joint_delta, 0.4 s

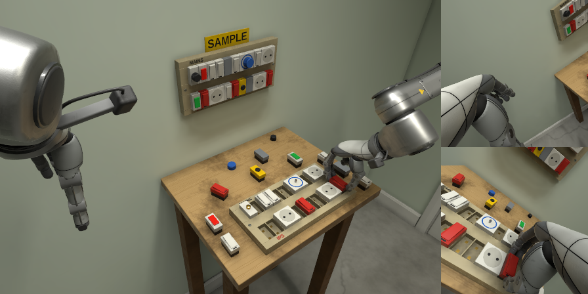R joints 74 76 -79 141 -133 75 -87, 452 -223 51, 0 2 -100, 100 -4 0, 40, tips 14 22 134, 26 77 135, 7 78 135, -11 47 60. L joints 46 90 -9 114 -94 90 -144, 502 364 315, 0 0 -100, -100 0 0, 104, tips 9 10 133, 25 -112 135, 6 -113 135, -11 -113 131. Torso joints 631. Base. Camera 140 355 605, 67 -43 -60, -56 -83 -2

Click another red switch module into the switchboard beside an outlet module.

R475485490493464499509485t503533490i498483496m499484495r500499500 L503498497499499501500500 B500500500
